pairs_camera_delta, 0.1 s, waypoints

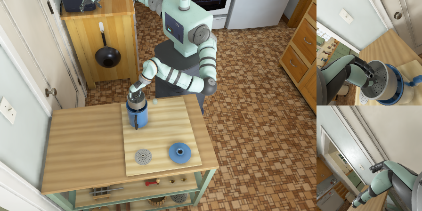R -372 -543 1289, 37 81 -45, -92 27 -28, 81, tips 13 -10 103, 18 89 104, 3 90 105. L -117 -47 1216, -1 60 80, 86 -41 32, 9, tips 12 -26 105, 18 -49 105, 4 -47 105. Base. Camera 1168, 0 -60 -80

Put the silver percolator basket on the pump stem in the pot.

R: position x=+0 y=+0 z=+0 rotation rx=+0.0 ry=+0.0 rz=+0.1 | L: position x=-1 y=+4 z=+6 rotation rx=+0.0 ry=-0.2 rz=-0.4 grip=-9 thumb thumb_x=+0 thumb_y=-5 thumb_z=-1 index index_x=+0 index_y=+3 index_z=-1 middle middle_x=+0 middle_y=+2 middle_z=-1 | base forward=+0 left=+0 turn_left=+0.0
